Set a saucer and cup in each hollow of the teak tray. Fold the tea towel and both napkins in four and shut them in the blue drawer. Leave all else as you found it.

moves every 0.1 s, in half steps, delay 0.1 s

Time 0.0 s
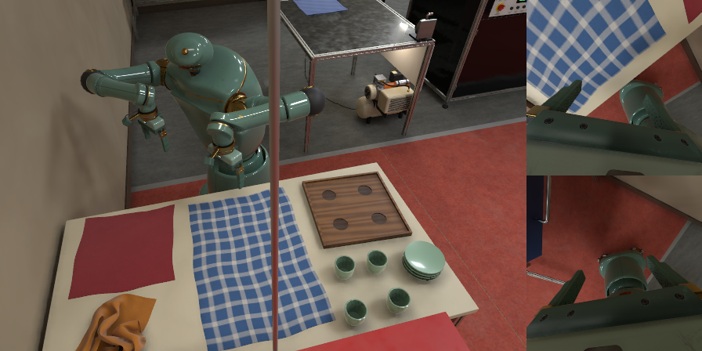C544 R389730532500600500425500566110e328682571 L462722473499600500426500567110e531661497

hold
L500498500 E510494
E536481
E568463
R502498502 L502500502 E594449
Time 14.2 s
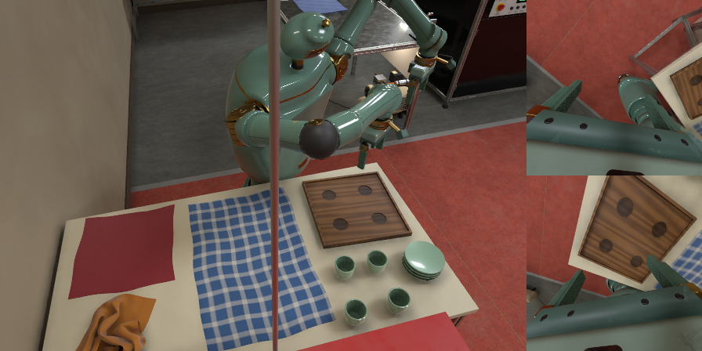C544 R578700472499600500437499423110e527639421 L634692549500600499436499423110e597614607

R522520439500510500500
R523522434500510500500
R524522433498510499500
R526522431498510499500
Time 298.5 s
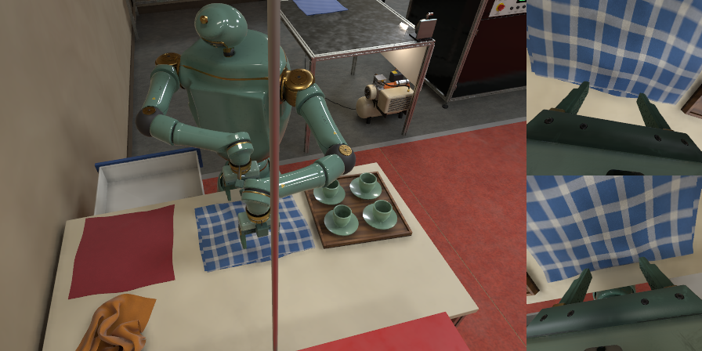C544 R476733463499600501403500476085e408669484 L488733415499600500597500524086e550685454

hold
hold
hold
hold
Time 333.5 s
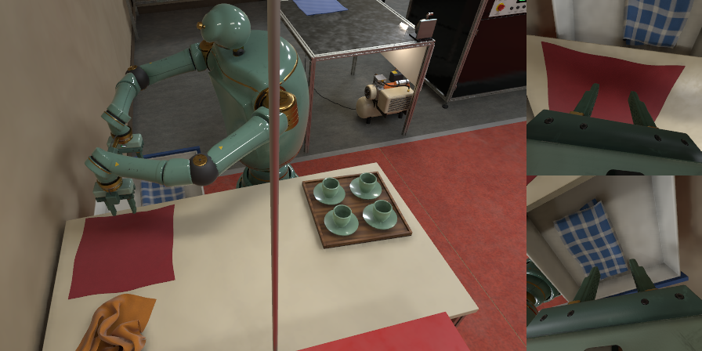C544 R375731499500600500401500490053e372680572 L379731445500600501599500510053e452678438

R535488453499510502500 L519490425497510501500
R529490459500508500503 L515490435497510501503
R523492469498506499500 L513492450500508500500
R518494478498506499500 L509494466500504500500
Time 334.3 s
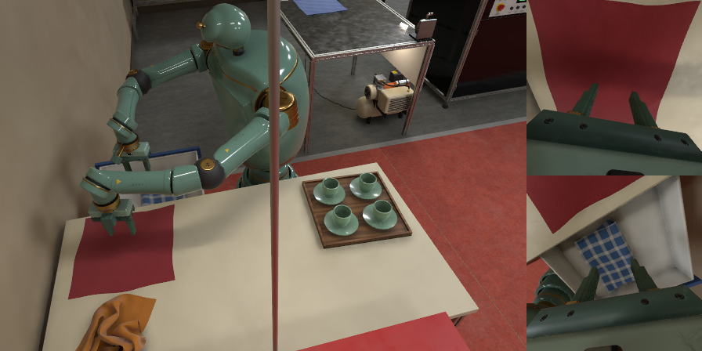C544 R384728486500600500400500500056e377677559 L384728424500600501600500500056e456676433

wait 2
B502500501
B504500504
B507500508
B510499512
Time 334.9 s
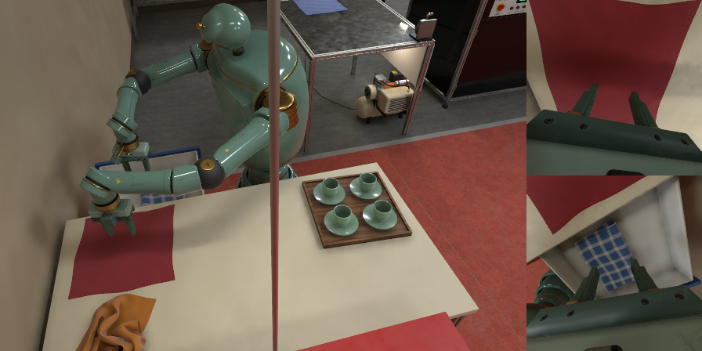C544 R384728485500600500400500499056e376677558 L384728423500600500600500501056e456676433

B513499515
B515499517
B516499518
B518499520
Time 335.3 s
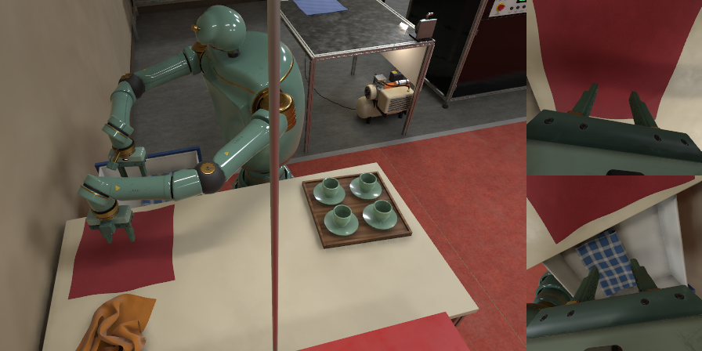C544 R382728478500600500400500495056e371677550 L385728416500600500600500505056e457676428

B519499521
B519499522
B518500522
B518500521
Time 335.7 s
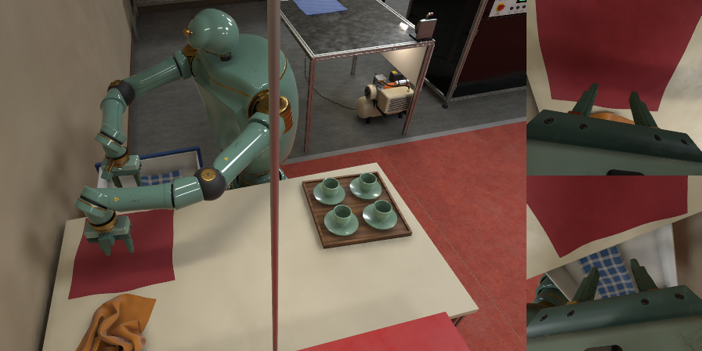C544 R380728467500600500401500489056e365677538 L387729406500600500599500511056e458676422

B517499519
B515499517
B513499514
B510499511
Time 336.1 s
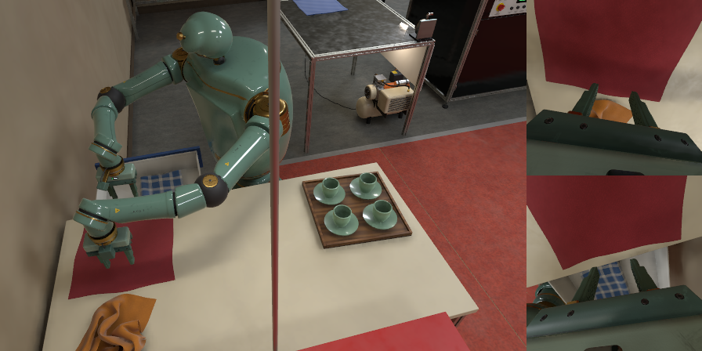C544 R379728457500600500401500483056e360677527 L390729396500600500599500517056e460676417

B507500508
B504500505
hold
hold
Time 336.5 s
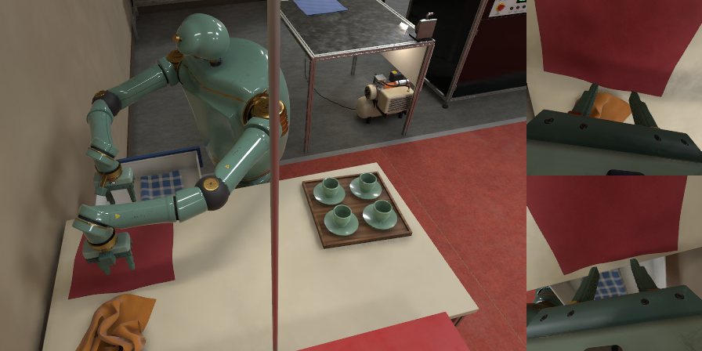C544 R379728452500600500402500481056e358677522 L391728392500600500598500520056e460676414

hold
hold
R501512499 L497512500
R501528499500502500500 L493526499500502500500
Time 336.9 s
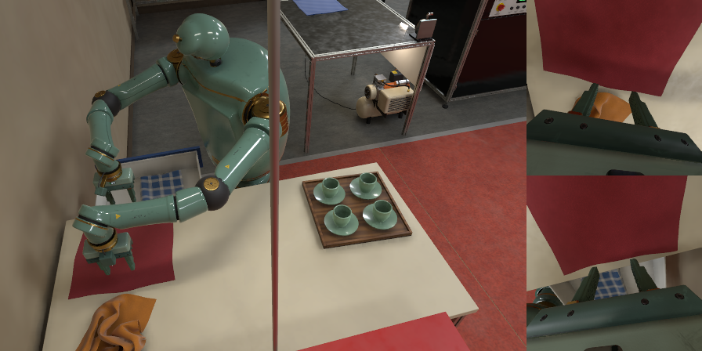C544 R379728452500600500402500481056e358677522 L391728392500600500598500520056e460676414

R500542497 L487542497
R498550496500502500500 L484550497499502501500
R501550496500502500500 L486548498499502501500
R501542499499502501500 L490540496
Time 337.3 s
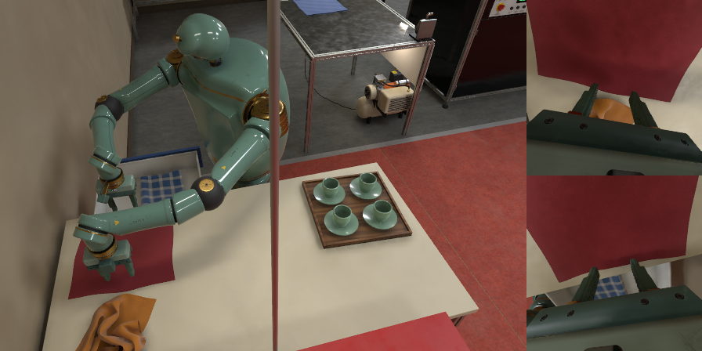C544 R379737452501600500402501482056e359682522 L388737391500600501598500518056e456680417

R501528499 L496530499
R501520501 L499520501
R501512501 L500512500
R501508501 L500508500
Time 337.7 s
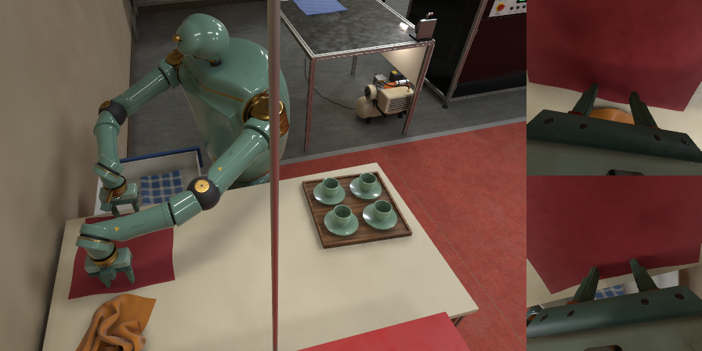C544 R379744451500600500402500483056e361687522 L387744391500600500598500518056e453683420

R500504500
L501500501499502499500
hold
L501498501500500500500
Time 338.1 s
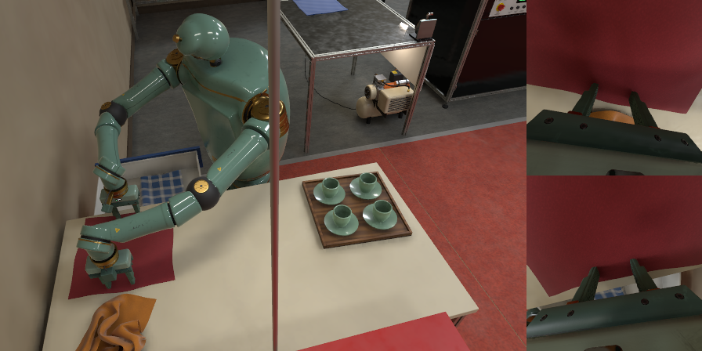C544 R379745451500600500402500483056e361687522 L387745390500600500598500517056e453684421

hold
hold
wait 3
R501500501 L500500500
R501502501 L500502500
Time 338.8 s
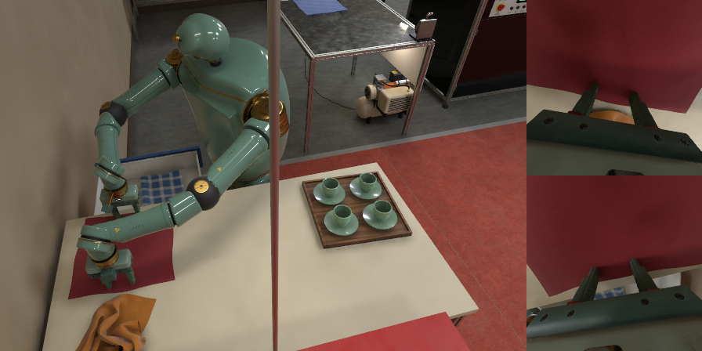C544 R379745451500600500402500483056e361687522 L387745390500600500598500517056e453684421

R501504501 L501504501
R500506500 L501506501
R501506499 L501506501
R501506501 L501508501
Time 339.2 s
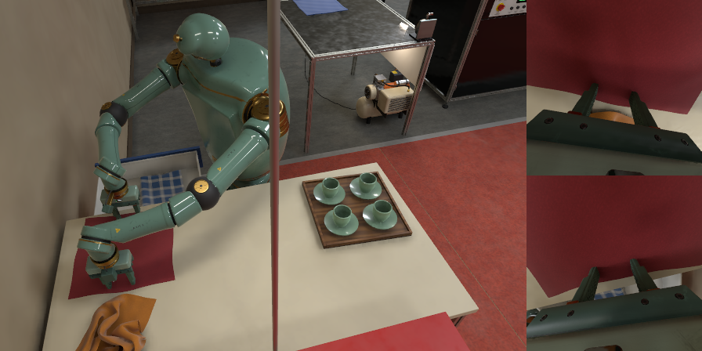C544 R379746451500600500402500483056e361688522 L387746391500600500598500517056e453684421

hold
R500506500 L500506500
hold
hold
R500506500500500500491 L501506501500500500491
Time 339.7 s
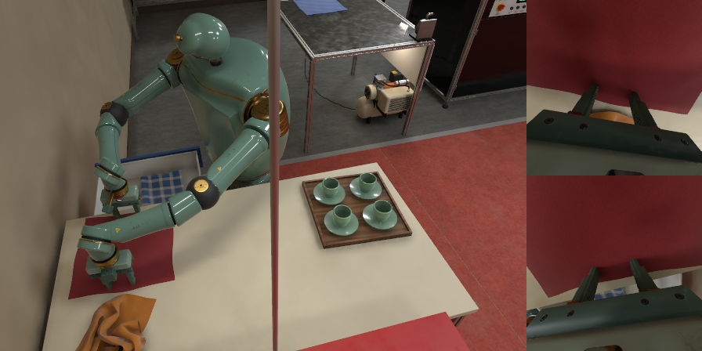C544 R379746451500600500402500483056e361688522 L387746390500600500598500517056e453684421

hold
L503506500501500499500
R500504500500500500503 L500506500501500499503
R500504500500500500494 L500504500501500499495
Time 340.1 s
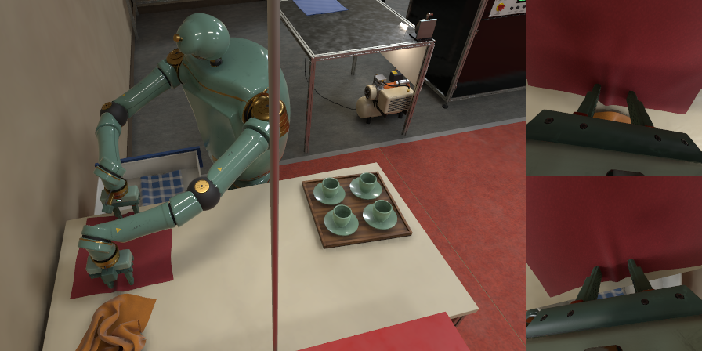C544 R379746451500600500402500483047e361688522 L387746391500600500599500517047e453684421

R500504500500500500490
R501506501500500500497 L503506500
L503506500500500500500
R500504500500500500493 L503506500500500500493
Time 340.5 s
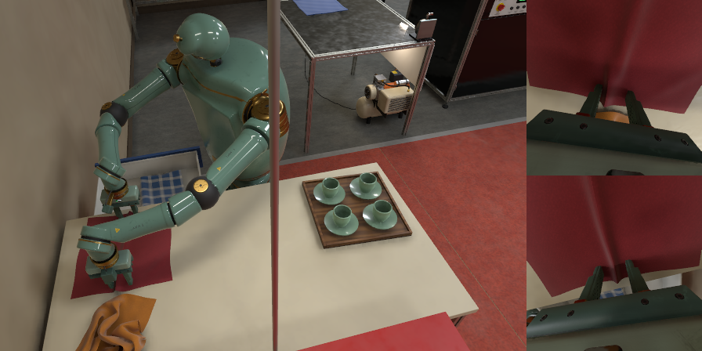C544 R379746451500600500402500482042e361688522 L387746391500600500599500517043e453684421

hold
R500506500
hold
R500504500500502500494 L501506501501500499494
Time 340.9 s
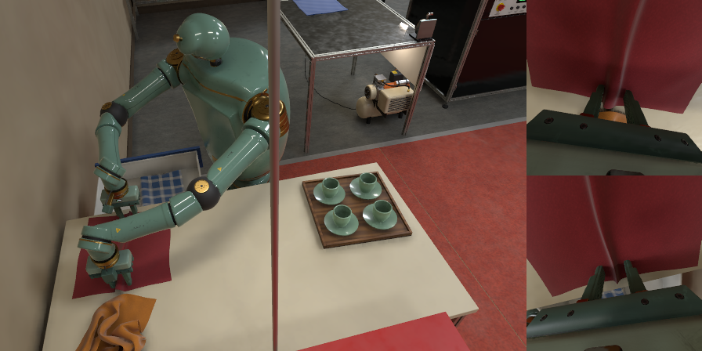C544 R379746451500600500402500482035e361688522 L387746390500600500599501517036e453684421

hold
R500506500500500500493 L500506500500500500493
hold
R501506501500500500494 L503504500501500499494
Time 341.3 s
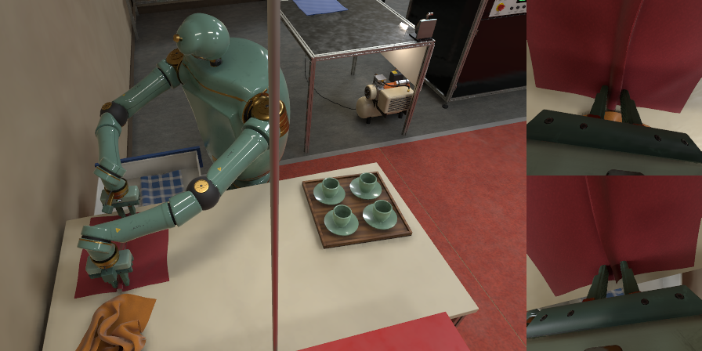C544 R379746451500600500401500483023e361688521 L387746390500600500599500517023e453684421

L501506501
R499504501500500500492 L500506500500500500493
hold
hold
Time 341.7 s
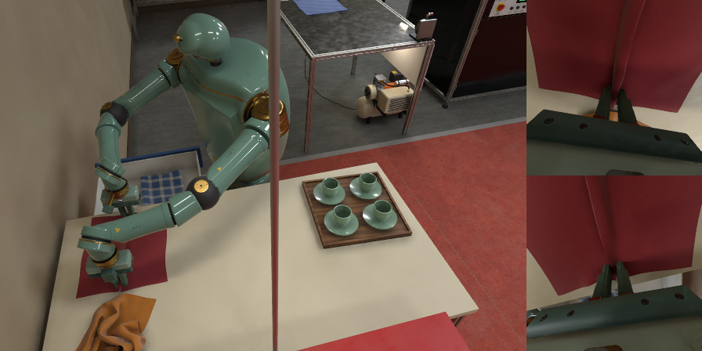C544 R379746451500600500401500483011e361688521 L387746390500600500599500517013e453684421

R500506500
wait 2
R499506501500500500494 L501506501501500499493
R499506501500500500494 L501506501501500499493
L500506500500500500494
L501506501500500500494
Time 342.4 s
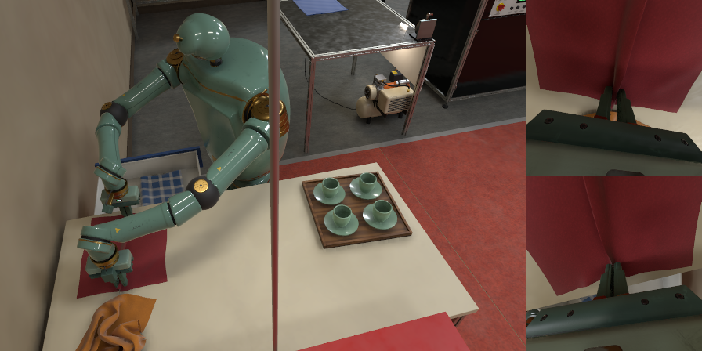C544 R379746451500600500401500483002e361688522 L387746391500600500599500517011e453684421

L503506500500500500495
hold
hold
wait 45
R500500500 L501500501
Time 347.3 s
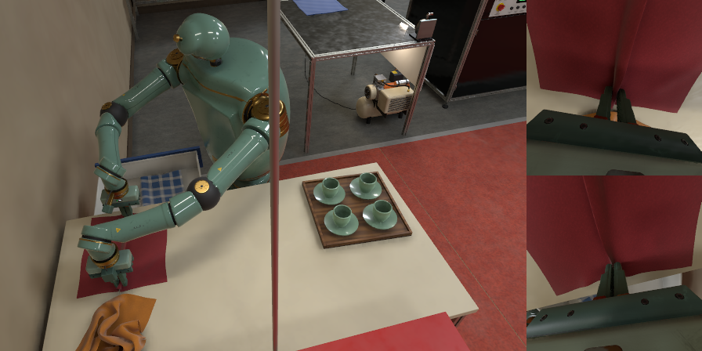C544 R379746451500600500401500483002e361688522 L387746391500600499599501517011e453684421

R500492500 L501492501501500499500
R501482499 L501482501
R503474500 L500474503
R503472500 L500472503
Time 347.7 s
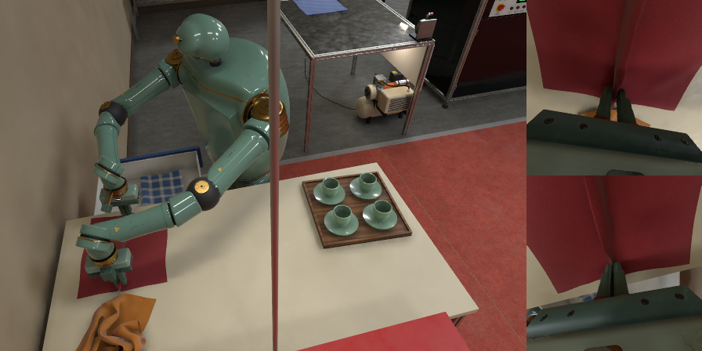C544 R379744451500600500401500483002e361687521 L387743391500600500599500517011e453683420

R500472500501502499500 L500472503
R501468501 L500468503503500500500
R504464501 L500464503
R504460501 L502460504500502500500
